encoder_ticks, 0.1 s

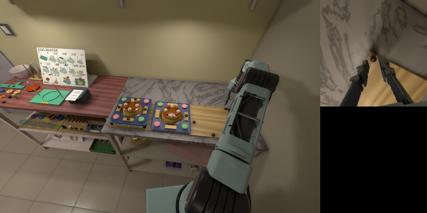R joints 38 66 2 46 -2 68 23, 571 -408 65, -1 1 -100, -86 -51 0, 28. Torso joints 378. Base. Camera 0 127 695, 69 -7 -72, -10 -99 0
2479,2803,2073,2572,2024,2823,2313,28,378,0,0,2048

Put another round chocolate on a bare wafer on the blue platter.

2478,2803,2073,2578,2023,2814,2315,28,378,0,0,2048
